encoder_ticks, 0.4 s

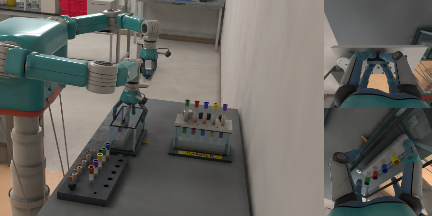R joints 85 27 -79 92 -94 83 87, 429 -27 922, 0 1 -100, -100 9 0, 94, tips 0 -48 121, 73 0 123, 0 60 123, -72 0 123. L joints 80 66 -67 101 -84 92 2, 470 286 1021, -1 0 -100, 64 -77 -1, 13, tips 0 13 122, 14 0 122, 0 -14 122, -13 0 122. Torso joints 458. Base. Camera 564 -1541 1555, -1 93 -36, 100 4 8
3012,2354,1151,3096,980,2990,3036,94,0,-48,121,73,0,123,0,60,123,-72,0,123,2956,2800,1281,3197,1095,3095,2068,13,0,13,122,14,0,122,0,-14,122,-13,0,122,458,0,0,2048

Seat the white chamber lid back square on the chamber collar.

3009,2355,1150,3098,979,2988,3036,82,0,-49,122,72,0,123,0,55,124,-72,0,123,2958,2798,1282,3194,1097,3099,2067,0,0,-12,105,-25,-2,83,1,25,85,25,-2,85,459,0,0,2048
